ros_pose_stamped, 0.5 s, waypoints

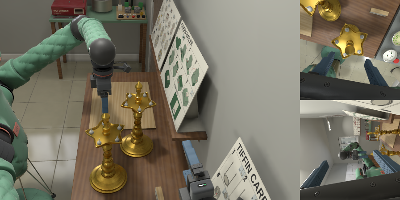R 624 -750 534, 15 99 7, 17 4 -99, 110. L 510 -324 428, 0 0 -100, -19 -98 0, 73. Camera 337 -1176 1087, 31 74 -59, 94 -34 5
right_pose: {position: {x: 0.6242, y: -0.7501, z: 0.5335}, orientation: {x: -0.683, y: -0.003, z: -0.113, w: 0.721}}
right_gripper: {position: 0.1100}
left_pose: {position: {x: 0.5103, y: -0.3237, z: 0.4281}, orientation: {x: -0.995, y: 0.096, z: 0.000, w: 0.001}}
left_gripper: {position: 0.0733}

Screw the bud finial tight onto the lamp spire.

right_pose: {position: {x: 0.6240, y: -0.7504, z: 0.5337}, orientation: {x: -0.686, y: -0.004, z: -0.110, w: 0.719}}
left_pose: {position: {x: 0.5103, y: -0.3241, z: 0.4852}, orientation: {x: -0.995, y: 0.096, z: -0.002, w: 0.000}}
left_gripper: {position: 0.0803}
